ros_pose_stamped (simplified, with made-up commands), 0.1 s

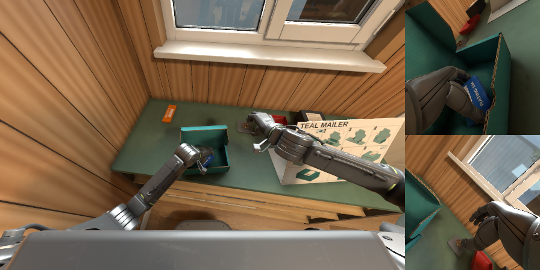R 474 -193 228, 42 8 -90, 89 16 43, 39, tips 12 13 104, 18 65 105, 3 65 105, -10 66 102, -23 67 92. L 433 -18 19, 0 -1 -100, -75 66 0, 80, tips 13 8 104, 18 -85 105, 4 -85 105, -11 -85 102, -23 -80 90. Base. Head 0 54. Camera 126 -2 655, 59 0 -81, 0 -100 0
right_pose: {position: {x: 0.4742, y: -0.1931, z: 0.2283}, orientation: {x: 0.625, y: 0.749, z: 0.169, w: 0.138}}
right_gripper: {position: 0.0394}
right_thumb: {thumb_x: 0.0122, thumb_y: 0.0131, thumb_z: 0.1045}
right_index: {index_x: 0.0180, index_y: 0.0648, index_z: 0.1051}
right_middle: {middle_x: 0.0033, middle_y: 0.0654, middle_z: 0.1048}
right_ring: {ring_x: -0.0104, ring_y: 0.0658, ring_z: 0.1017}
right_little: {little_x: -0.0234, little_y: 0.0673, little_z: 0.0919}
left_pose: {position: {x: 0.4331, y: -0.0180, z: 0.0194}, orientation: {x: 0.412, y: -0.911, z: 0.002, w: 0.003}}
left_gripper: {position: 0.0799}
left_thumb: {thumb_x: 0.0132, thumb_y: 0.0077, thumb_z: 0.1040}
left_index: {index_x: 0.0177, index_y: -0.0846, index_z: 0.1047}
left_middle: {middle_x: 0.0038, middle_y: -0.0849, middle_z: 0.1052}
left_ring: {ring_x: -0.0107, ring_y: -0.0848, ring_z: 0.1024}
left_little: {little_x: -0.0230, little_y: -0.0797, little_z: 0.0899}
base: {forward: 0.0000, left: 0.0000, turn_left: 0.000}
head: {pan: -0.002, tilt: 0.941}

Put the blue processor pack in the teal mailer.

right_pose: {position: {x: 0.4743, y: -0.1932, z: 0.2283}, orientation: {x: 0.625, y: 0.749, z: 0.169, w: 0.138}}
right_thumb: {thumb_x: 0.0123, thumb_y: 0.0132, thumb_z: 0.1045}
right_little: {little_x: -0.0227, little_y: 0.0668, little_z: 0.0913}
left_pose: {position: {x: 0.4328, y: -0.0173, z: 0.0187}, orientation: {x: 0.413, y: -0.911, z: 0.000, w: 0.000}}
left_gripper: {position: 0.0650}
left_thumb: {thumb_x: 0.0127, thumb_y: -0.0224, thumb_z: 0.1060}
left_index: {index_x: 0.0168, index_y: -0.0669, index_z: 0.1070}
left_middle: {middle_x: 0.0041, middle_y: -0.0768, middle_z: 0.1053}
left_ring: {ring_x: -0.0107, ring_y: -0.0794, ring_z: 0.1032}
left_little: {little_x: -0.0228, little_y: -0.0791, little_z: 0.0904}
head: {pan: 0.000, tilt: 0.941}
